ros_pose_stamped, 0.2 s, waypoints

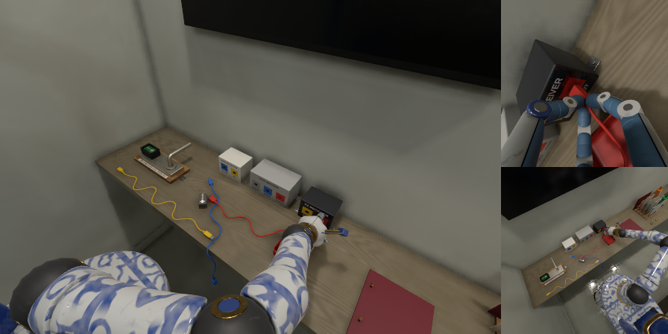R 639 -253 52, 77 1 -64, -64 -1 -77, 6, tips 0 -9 145, 10 5 145, -11 6 146. Base. Camera 127 -352 705, 61 45 -65, 62 -79 2
pose: {position: {x: 0.6394, y: -0.2535, z: 0.0518}, orientation: {x: -0.646, y: 0.635, z: -0.296, w: 0.302}}
gripper: {position: 0.0059}
thumb: {thumb_x: 0.0000, thumb_y: -0.0095, thumb_z: 0.1452}
index: {index_x: 0.0096, index_y: 0.0051, index_z: 0.1451}
middle: {middle_x: -0.0110, middle_y: 0.0060, middle_z: 0.1461}
base: {forward: 0.0000, left: 0.0000, turn_left: 0.000}

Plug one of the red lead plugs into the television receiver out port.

pose: {position: {x: 0.6396, y: -0.2538, z: 0.0518}, orientation: {x: -0.646, y: 0.635, z: -0.296, w: 0.302}}
gripper: {position: 0.0000}
thumb: {thumb_x: 0.0000, thumb_y: -0.0067, thumb_z: 0.1440}
index: {index_x: 0.0053, index_y: 0.0032, index_z: 0.1428}
middle: {middle_x: -0.0039, middle_y: 0.0020, middle_z: 0.1429}
base: {forward: 0.0002, left: 0.0000, turn_left: 0.000}
